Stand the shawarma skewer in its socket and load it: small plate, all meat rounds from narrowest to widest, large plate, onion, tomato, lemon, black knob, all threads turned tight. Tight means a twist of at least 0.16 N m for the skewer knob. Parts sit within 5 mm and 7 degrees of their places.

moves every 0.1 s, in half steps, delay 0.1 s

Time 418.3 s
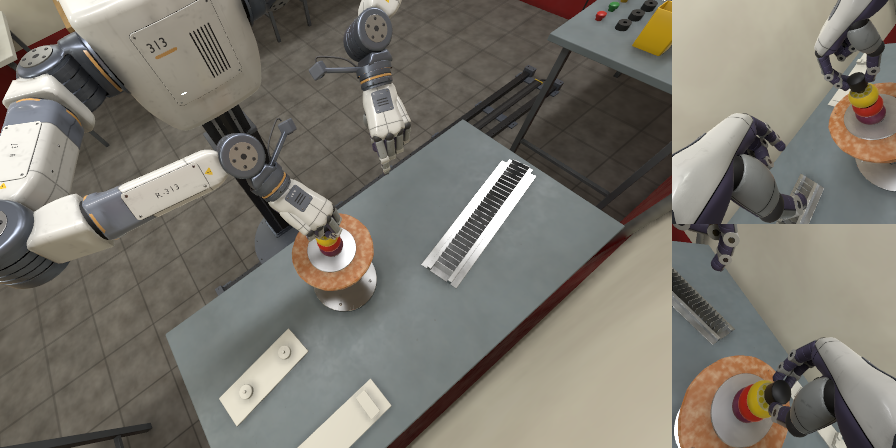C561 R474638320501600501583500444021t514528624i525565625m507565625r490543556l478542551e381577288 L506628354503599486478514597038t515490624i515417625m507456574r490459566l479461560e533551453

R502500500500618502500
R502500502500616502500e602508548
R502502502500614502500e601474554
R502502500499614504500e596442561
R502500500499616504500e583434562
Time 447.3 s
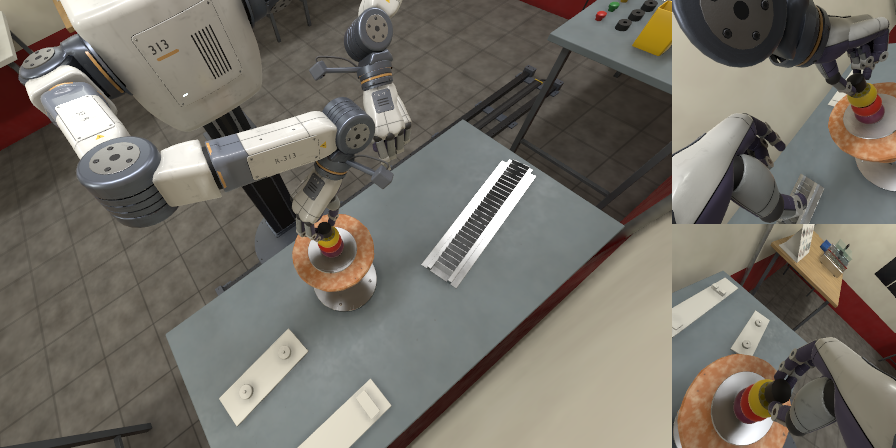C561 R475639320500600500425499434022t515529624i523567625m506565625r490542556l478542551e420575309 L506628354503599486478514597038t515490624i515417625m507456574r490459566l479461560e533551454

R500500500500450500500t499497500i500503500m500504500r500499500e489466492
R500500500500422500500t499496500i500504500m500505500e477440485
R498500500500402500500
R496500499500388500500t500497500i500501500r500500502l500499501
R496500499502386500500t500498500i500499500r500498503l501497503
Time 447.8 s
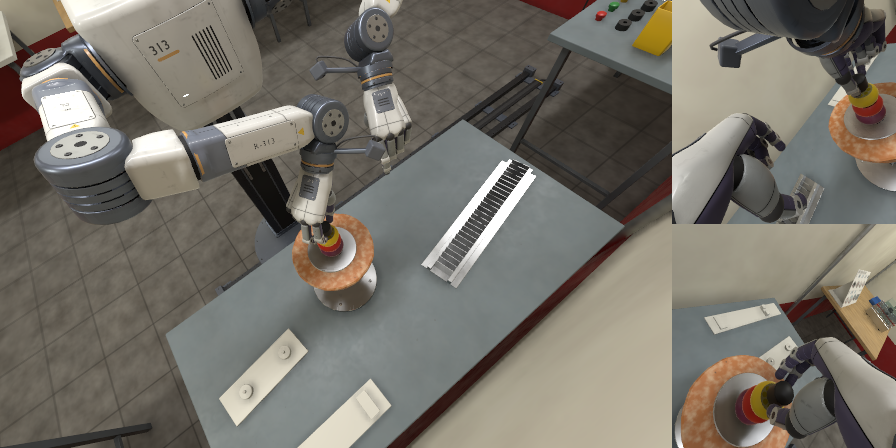C561 R475639320500600499470499405031t515525624i524571625m506570625r490542556l478542551e415566305 L506628354502599486478514597038t515490624i515417625m507456574r490459566l479461560e533551454

R496498499500384500500i500499500r500499505l500499504
R498498500500386500500m501501500l500499503
R498500500500386500500r500500503l500500505e407486458
R500500498500388500500
R500500498500392498500r500500502l501500504e414490472
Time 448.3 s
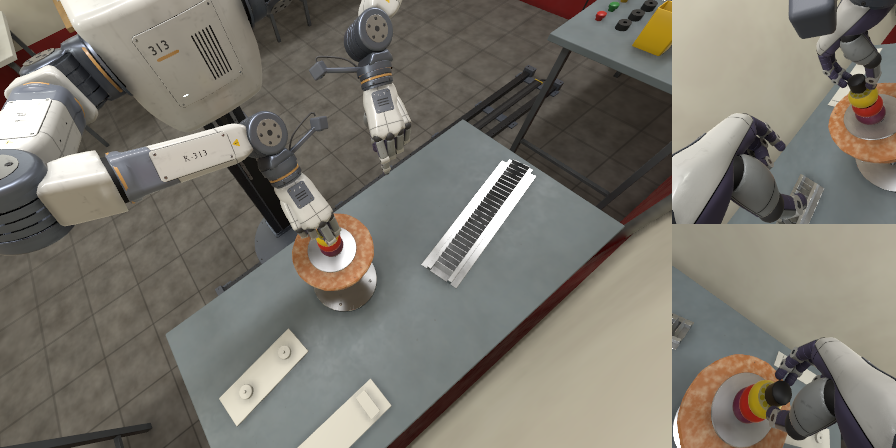C561 R474639320500600500566500424033t515523624i524571625m506571625r491540561l478539555e394561294 L506628354502599486478514597038t515490624i515417625m507456574r490459566l479461560e533551454

R498500498502396500500r500500502
R499500496502412500500
R503498496502432498500r499500502e480478500
R503500496502442498500r499500502
R505498497500446498500
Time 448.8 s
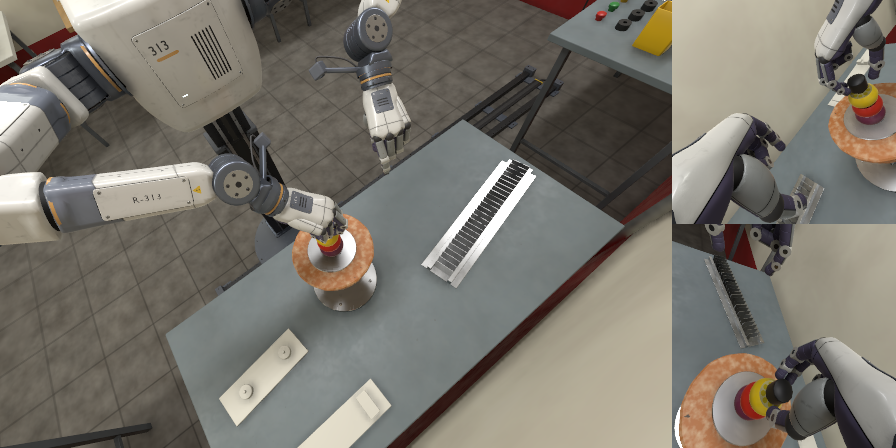C561 R474639320499600500600501499033t515523624i524571625m507572625r490540564l479539559e380557290 L506628354503599486478514597038t515490624i515417625m507456574r490459566l479461560e533551454

R503500496500442500500r500500501e488548487
R502500498500440500500e482592480
R498502498500438500500e487612483
R498500498500436498500e501600496
R500502498500430500500
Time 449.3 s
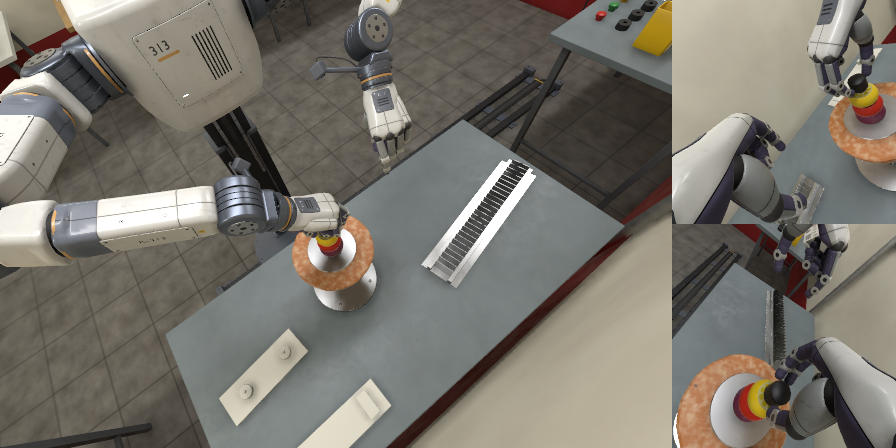C561 R474639320500600500588500548033t515523624i524571625m507572625r490540566l479539560e377571288 L506628354503599486478514597038t515490624i515417625m507456574r490459566l479461560e533551454

R502502500500428500500
R504498503500450498500
R502500502500478498500
R498500500
hold
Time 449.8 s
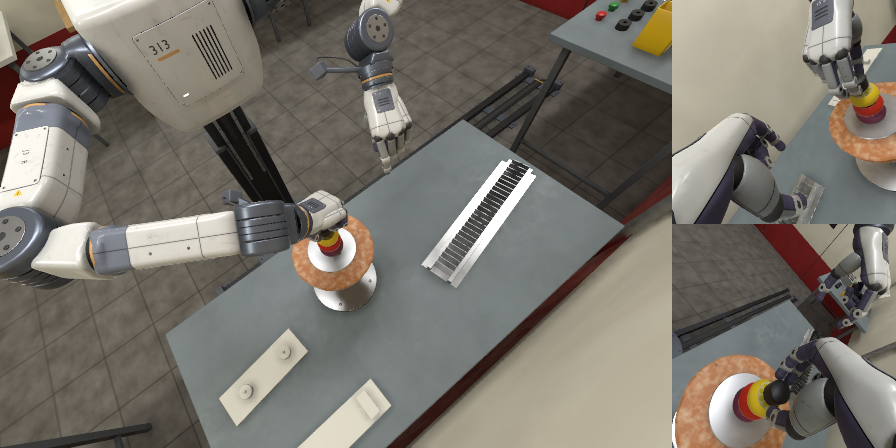C561 R475639320501600501557499582033t515523624i524571625m507572625r490540566l479539560e383582289 L507628354502599486478514597038t515490624i515417625m507456574r490459566l479461560e533551454

hold
hold
Rt500504500i500497500m500496500
Ri500496500
Rt500504500m500496500
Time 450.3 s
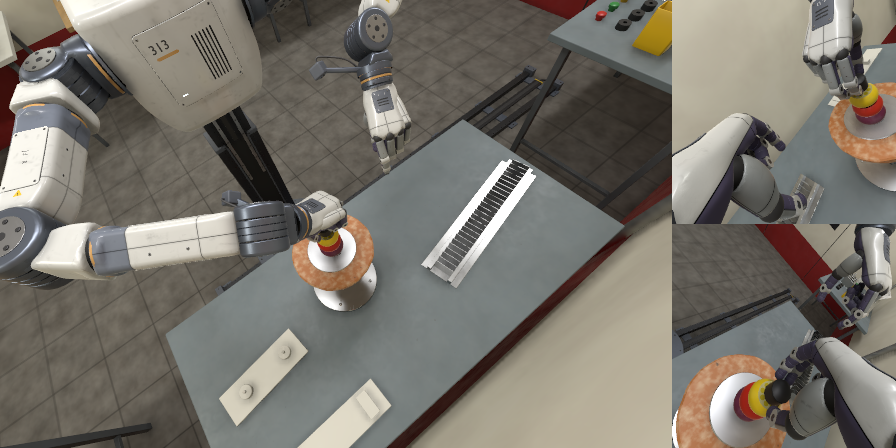C561 R474639320501600501557499582032t515524624i524570625m507571625r490540566l479539560e383582289 L506628354503599486478514597038t515490624i515417625m507456574r490459566l479461560e533551454

Rt500504500i500496500m500496500
Rt500499500i500501500m500496500
Rm500496500
Rt501507498i500497499m500498499
Rt502515497i499492499m499495498r500500497l500500497
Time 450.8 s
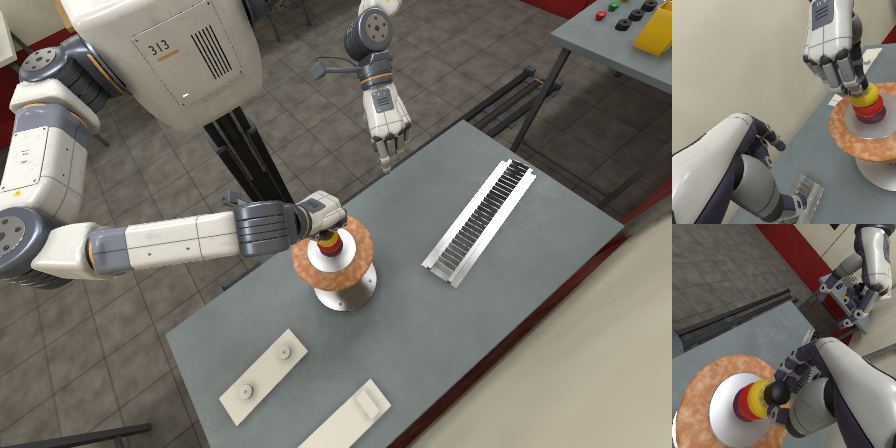C561 R474639320501600501557499582026t514525624i524569625m507565625r490540566l479539560e383582289 L506628354503599486478514597038t515490624i515417625m507456574r490459566l479461560e533551454

R500500500500502500500t501511497i499495499m500497498
R500500500500514500500t501511498i499494499m500495498r500500497l501500497
R500500500500528502500t501513496i499493498m500493497r500500497l501501498
R498500500500548502500t502514496i499492498l501501498e469468492
R498500500498566500500t502515496m499492497r500500497l500500498e469448492
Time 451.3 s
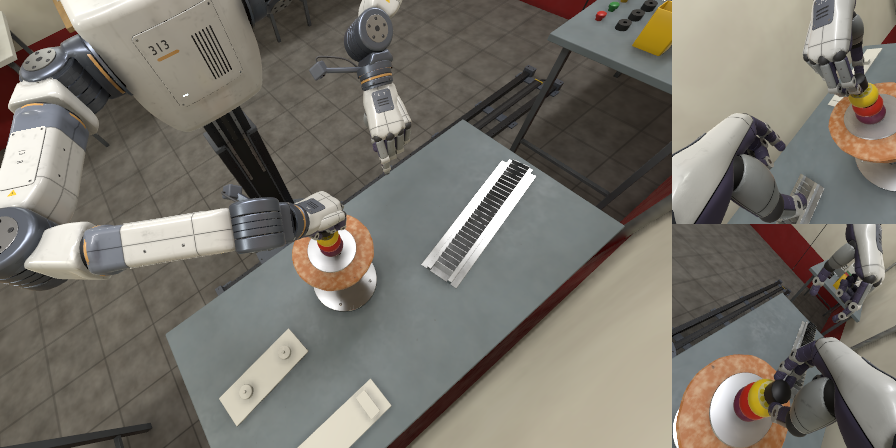C561 R474639320500600500567500574023t514528624i524567625m507565625r490540562l479540556e381581289 L506628354503599486478514597038t515490624i515417625m507456574r490459566l479461560e533551454

R498500500498574500500t503516496i499491498r500500497l500500498
R500500502500572500500l500500498e489432502
R500500502502568500500t503517495r500501497l500501498
R500500502502564500500l500501498e498482502
R500500502500566500500t503518495
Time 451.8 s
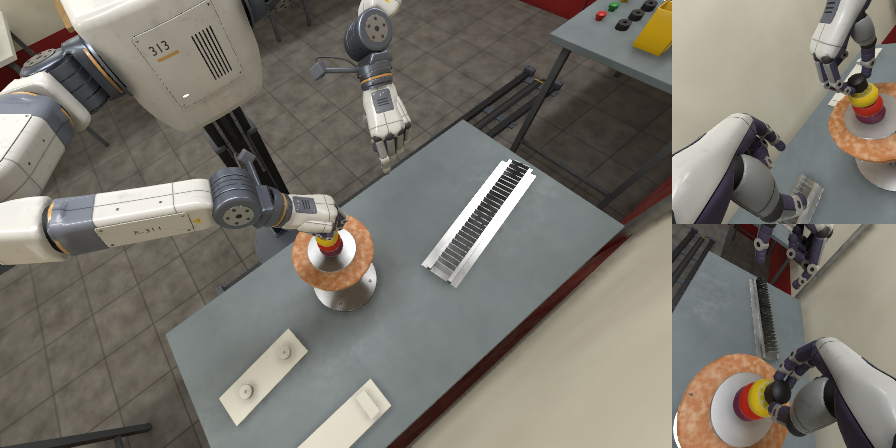C561 R474639320500600500598500521022t514529624i524566625m506565624r490541558l478541552e376567288 L506628354503599486478514597038t515490624i515417625m507456574r490459566l479461560e533551454

R500500500500574500500t503520494i498489497m500491497r500501499l500501499
R502500500500580500500t503521493m500490496
R504500501500580500500r500502499
R504500501498572500500
R502500500498560500500
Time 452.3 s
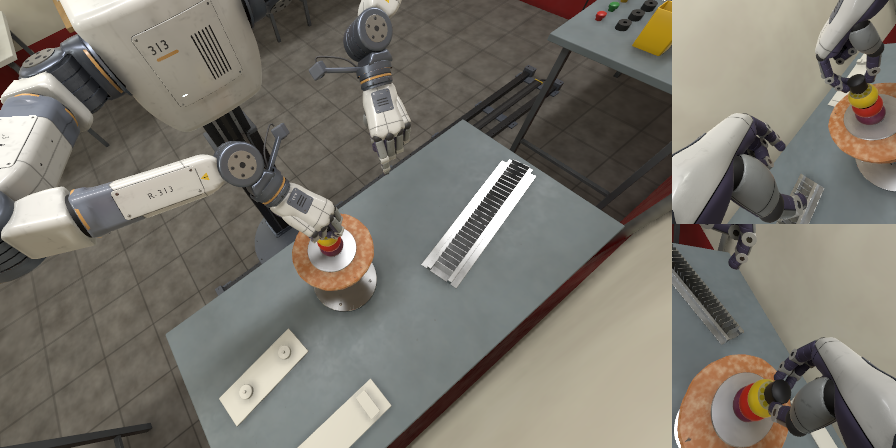C561 R474639320500600500590500457022t514529624i523566625m506565625r490542556l478542551e381570289 L506628354503599486478514597038t515490624i515417625m507456574r490459566l479461560e533551454

R500500500500546500500
R500500500500534500500
R502500500500530502500e531498510
R502500500500530502500
R502500500500530500500
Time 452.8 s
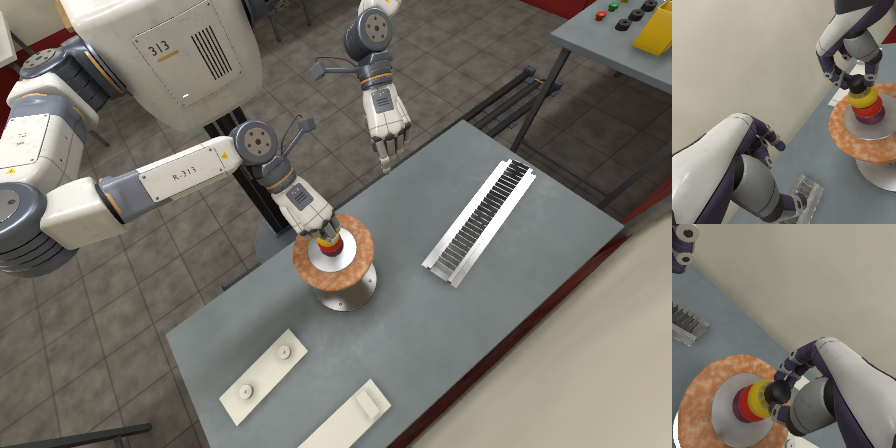C561 R474639320500600500569499428022t514529624i523566625m506565625r490543556l478542551e389572291 L506628354503599486478514597038t515490624i515417625m507456574r490459566l479461560e533551454

R500500502500532500500
R500500500500532500500
R500500500500530502500
R502500500500530502500e528500512
R502500502500530500500t507521493
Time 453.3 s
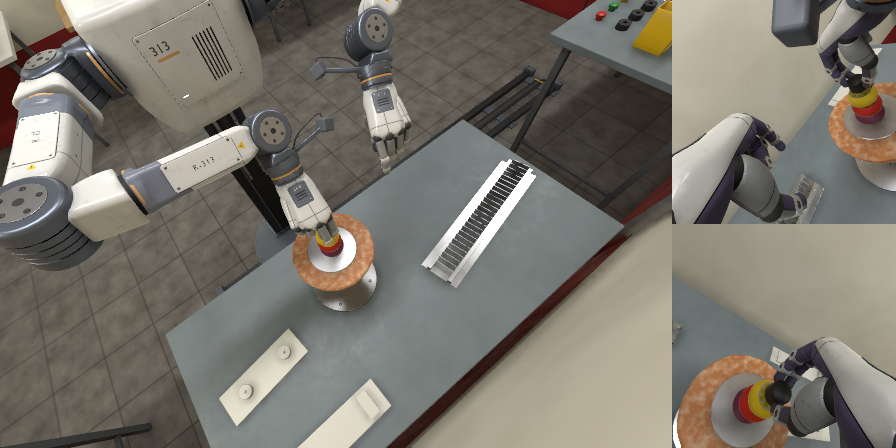C561 R474639320500600499547499412021t511529624i523566625m506565625r490543556l478542551e396573293 L506628354503599486478514597038t515490624i515417625m507456574r490459566l479461560e533551454

R500500500500532500500
R500500500500528500500
R500498500500520500500t509521494i498489497
R502498500500512500500
R502500500502510500500t511521493
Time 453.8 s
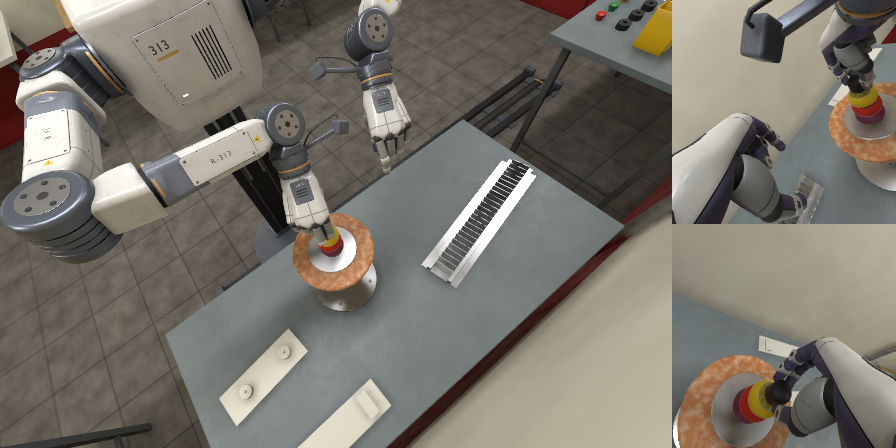C561 R474639320500600499526499404021t510529624i524565625m506565625r490543556l478542551e402575296 L506628354503599486478514597038t515490624i515417625m507456574r490459566l479461560e533551454

R500500500500512500500
R500500500500512502500
R500500500500510502500
R502498500500510500500t512521493i498489496e511498506
R502498500500512500500e509498506
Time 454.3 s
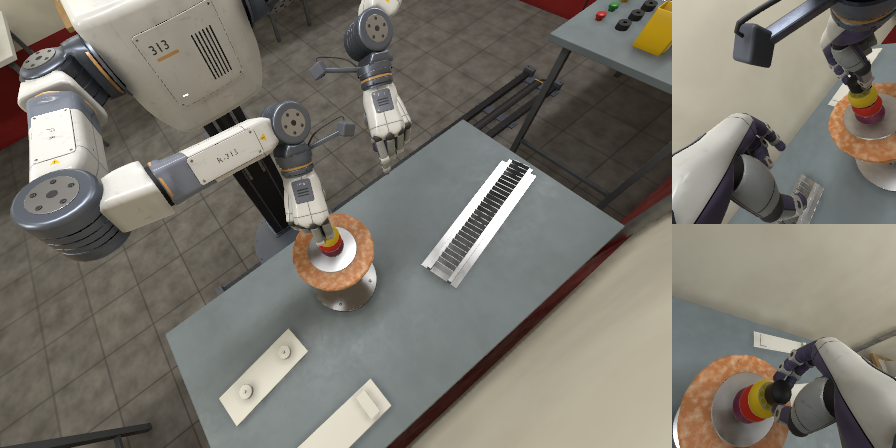C561 R474639320500600499518499402020t510530624i524565625m506565625r490543556l478542551e404575297 L506628354503599486478514597038t515490624i515417625m507456574r490459566l479461560e533551454

R500500500500512500500
R500500500500496500500t513521493m499490497
hold
hold
R500500500
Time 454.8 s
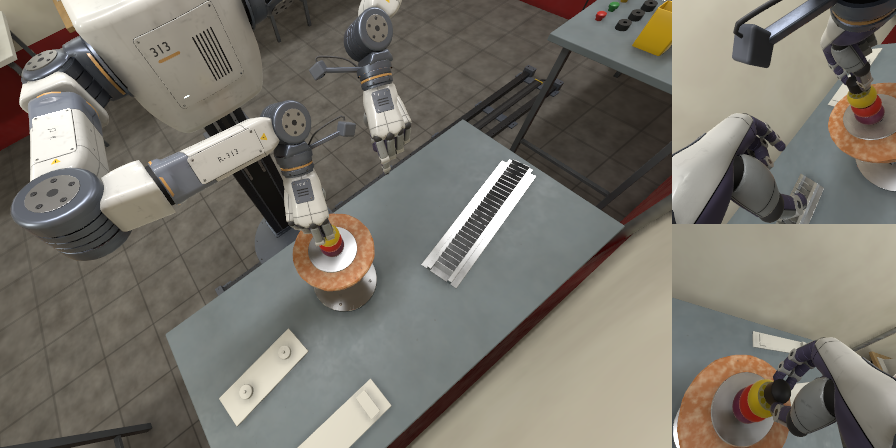C561 R474639320500600499518499402020t512530624i524566625m505564625r490543556l478542551e404575297 L506628354503599486478514597038t515490624i515417625m507456574r490459566l479461560e532551454

Rt513521493i497487496m500492497
Rt507511497i498494498m500496498
Rt499500500i500499500m500499500
Rt500498500i500502500m500502500
Rt500496500i500504500m500504500
Rt502490500i500510500m500511500r500499502l500499501
Rt503489500r500497503l501498505
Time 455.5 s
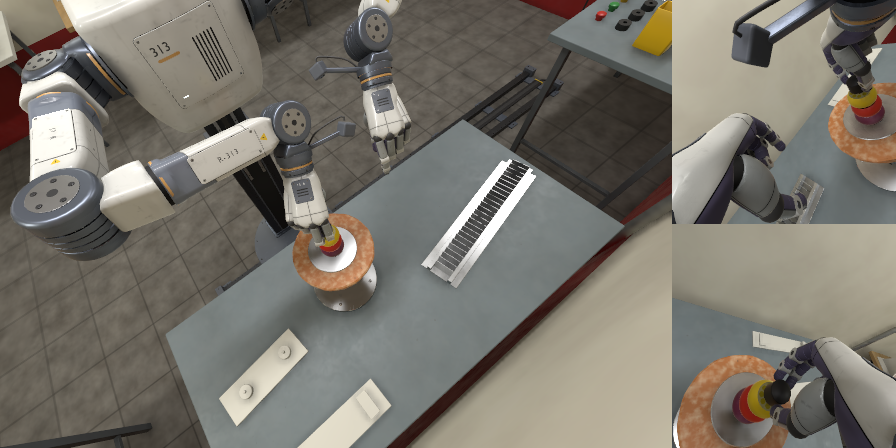C561 R474639320500600499517499401027t511526624i524569625m505567625r490543556l478542551e404575297 L506628354503599486478514597038t515490624i515417625m507456574r490459566l479461560e532551454

Rt503494500i499504500m501507500r500498506l500499503
Rm501502500r500499504l501498504
R500490500l501498503
R500472500r500500502
R500452500l500500502
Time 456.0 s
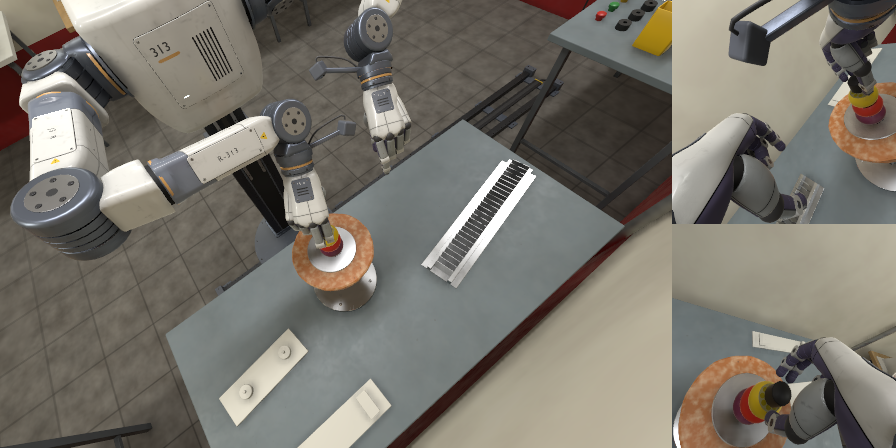C561 R474638320500600500517500401042t514518624i523575625m506575625r490540562l479538557e404575297 L506628354503599486478514597038t515490624i515417625m507456574r490459566l479461560e532551454

R500440500r500500502
R500436500r500500502l500500501
R500440500l500500501e495454503
R500456500r500500502l500500501e499456506
R500478502e499474504
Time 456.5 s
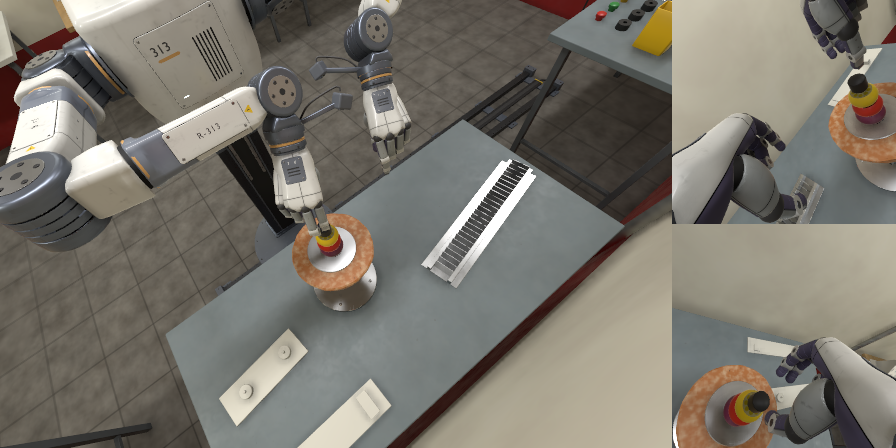C561 R474623320500600499517499401042t514518624i523575625m506575625r491540565l479539559e403567297 L506628354503599486478514597038t515490624i515417625m507456574r490459566l479461560e532552454

hold
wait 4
R498500500
hold
hold
hold
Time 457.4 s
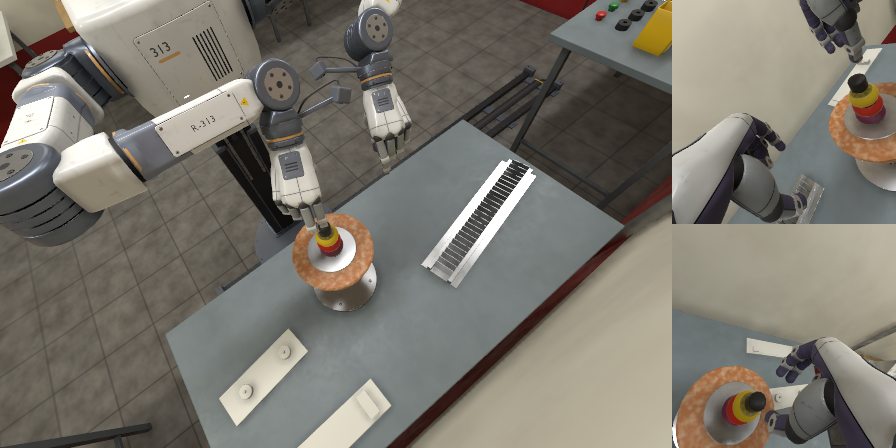C561 R474621321500600499517499401042t514518624i523575625m506575625r491540566l479539559e402564298 L506628354503599486478514597038t515490624i515417625m507456574r490459566l479461560e532552454

hold
hold
hold
hold
hold
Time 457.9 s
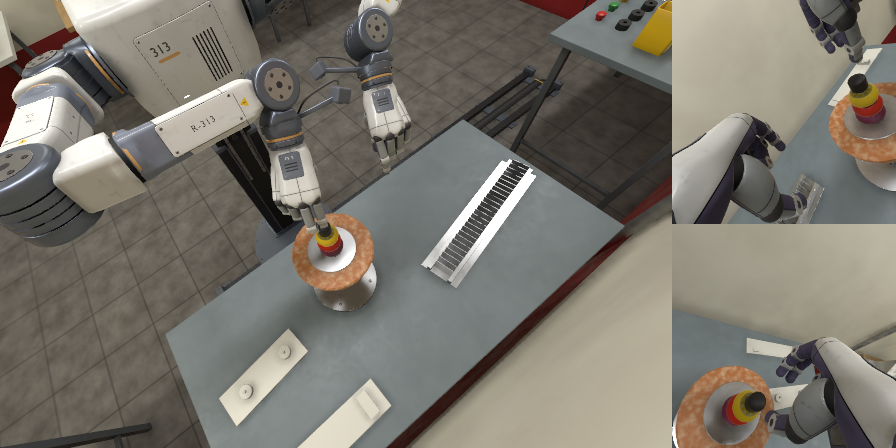C561 R474621320500600499517499401042t514518624i523575625m506575625r491540566l479539559e402564298 L506628354503599486478514597038t515490624i515417625m507456574r490459566l479461560e532552454

hold
hold
hold
hold
hold
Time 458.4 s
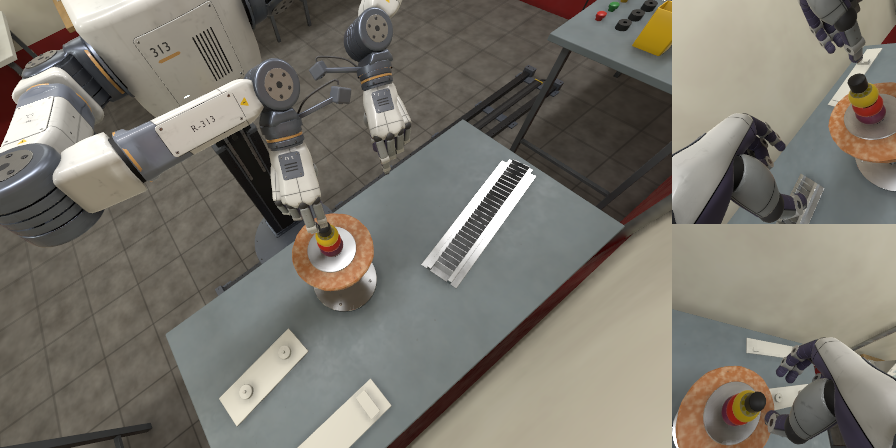C561 R474621320500600499517499401042t514518624i523575625m506575625r491540566l479539559e402564298 L506628354503599486478514597038t515490624i515417625m507456574r490459566l479461560e532552454

done
